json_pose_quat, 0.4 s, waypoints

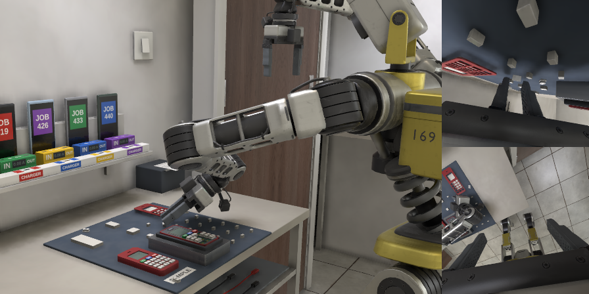R 401 -44 392, 0 0 -100, 0 -100 0, 110. L 478 289 29, 39 68 -62, -86 50 0, 23. Base. Camera -486 1020 466, 71 -67 -20, -68 -73 2
{"right": {"position": [0.401, -0.044, 0.392], "rotation": [0.000, 1.000, 0.000, 0.000], "gripper": 0.110}, "left": {"position": [0.478, 0.289, 0.029], "rotation": [0.378, -0.448, 0.780, 0.218], "gripper": 0.023}, "base": [0.000, 0.000, 0.000]}

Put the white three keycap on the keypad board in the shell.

{"right": {"position": [0.401, -0.044, 0.391]}, "left": {"position": [0.480, 0.292, 0.035], "rotation": [0.281, -0.470, 0.820, 0.164]}}
